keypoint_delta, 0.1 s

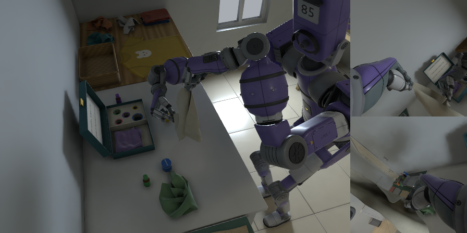R -42 717 677, 71 23 -66, -70 13 -71, 0, tips 13 41 125, 17 51 126, 7 45 63, -10 43 56. L 16 510 611, -39 92 -1, 92 39 -5, 0, tips 11 -44 125, 20 -50 125, 6 -45 63, -10 -43 56. Base. Camera 971, -3 72 69, 100 5 0

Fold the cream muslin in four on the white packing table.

R505480516492524500491523501t504518493i503484493m500499501r500500500 L502506486507502507506503506t505486495i499514494m500500500r500500500 B500500500
